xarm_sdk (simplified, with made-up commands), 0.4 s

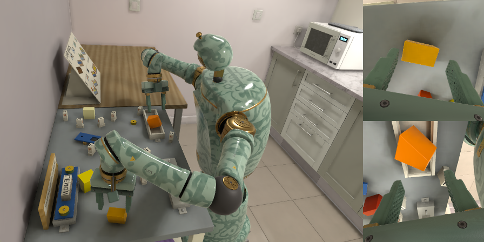R 366 -82 117, -9 35 -93, -96 -26 0, 56. L 529 409 75, 1 0 -100, 98 -20 1, 66. Base. Camera 494 915 689, -21 -82 -53, -98 17 11
right.set_servo_cartesian([365.6, -81.9, 117.1, -179.8, 21.3, -74.7])
right.set_gripper_position(433)
left.set_servo_cartesian([529.1, 409.3, 74.9, 179.5, -0.3, 78.6])
left.set_gripper_position(511)
base.move(0.0, 0.0, 0.0)

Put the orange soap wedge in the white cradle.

right.set_servo_cartesian([357.7, -85.5, 112.6, -180.7, 5.2, -45.4])
left.set_servo_cartesian([529.2, 409.6, 74.7, 179.5, -0.3, 78.6])
